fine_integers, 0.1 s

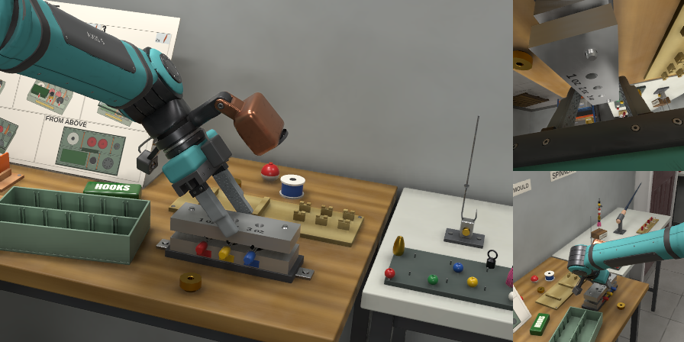R 624 38 69, 24 -58 -78, 93 37 0, 56. Camera -188 -631 581, 73 57 -39, 64 -77 6
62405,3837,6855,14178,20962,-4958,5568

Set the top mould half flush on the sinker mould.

62392,3825,5979,14277,20912,-5002,4543
